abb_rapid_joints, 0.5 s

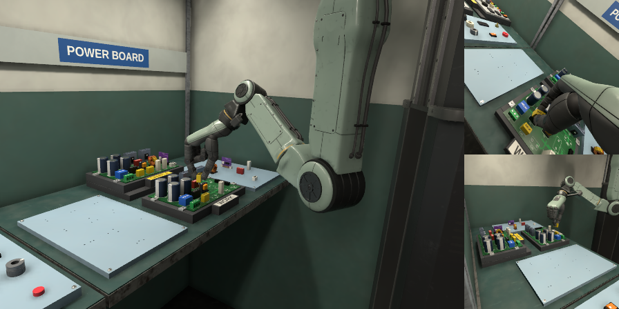R joints 45 -8 129 28 -93 -40, 414 -181 101, 3 1 -100, 100 5 3, 0, tips 20 44 148, 22 71 150, 8 54 76, -13 51 68. Torso joints 668. Camera 93 596 370, 27 -93 -24, -96 -29 4
MoveAbsJ [45.3,-7.8,129.1,28.1,-93.1,-39.5], vmax, fine, tool0;
g_MoveTo 0.0;
Set_thumb [19.9,44.3,148.2];
Set_index [21.7,70.5,149.6];
Set_middle [8.3,53.9,76.1];
Set_ring [-13.3,51.5,67.7];
Set_torso [668.0];

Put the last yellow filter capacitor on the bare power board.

MoveAbsJ [48.9,-13.5,126.8,19.0,-79.4,-28.7], vmax, fine, tool0;
Set_thumb [21.7,60.7,142.3];
Set_index [24.4,54.4,143.4];
Set_middle [8.2,53.9,76.0];
Set_ring [-13.3,50.7,68.1];
